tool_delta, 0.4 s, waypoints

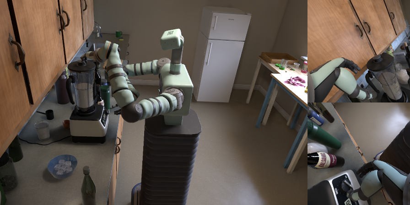R -208 861 1360, -90 43 -4, 37 82 43, 47, tips 13 10 104, 18 69 105, 4 69 105. L -282 459 1135, -18 88 43, 89 33 -31, 60, tips 13 -3 105, 17 -75 105, 4 -76 105. Base. Camera 1036, 4 50 87, 100 -7 0

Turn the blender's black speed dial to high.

R504499542500501499501t500499500i500500500 L500500500500500500501t500500500i500500500m500500500 B500500500
